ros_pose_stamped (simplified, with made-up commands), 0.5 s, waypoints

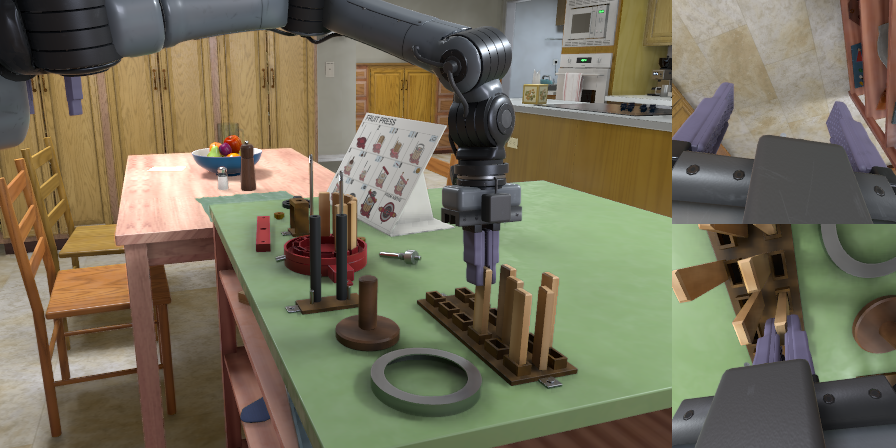R 161 -742 100, -11 -6 -99, -50 87 0, 8. L 387 63 298, 0 0 -100, 0 -100 0, 94. Base. Camera -613 -698 380, 94 19 -27, 20 -98 0
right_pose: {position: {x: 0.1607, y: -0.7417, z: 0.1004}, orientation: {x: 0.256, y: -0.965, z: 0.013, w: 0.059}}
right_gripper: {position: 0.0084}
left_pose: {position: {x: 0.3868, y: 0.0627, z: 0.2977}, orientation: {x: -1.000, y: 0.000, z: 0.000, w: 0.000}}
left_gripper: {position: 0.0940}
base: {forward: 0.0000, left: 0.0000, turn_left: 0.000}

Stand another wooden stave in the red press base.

right_pose: {position: {x: 0.1716, y: -0.7303, z: 0.1579}, orientation: {x: 0.285, y: -0.957, z: 0.016, w: 0.059}}
right_gripper: {position: 0.0004}
left_pose: {position: {x: 0.3868, y: 0.0625, z: 0.2980}, orientation: {x: -1.000, y: 0.000, z: 0.000, w: 0.000}}
base: {forward: 0.0001, left: 0.0001, turn_left: 0.000}
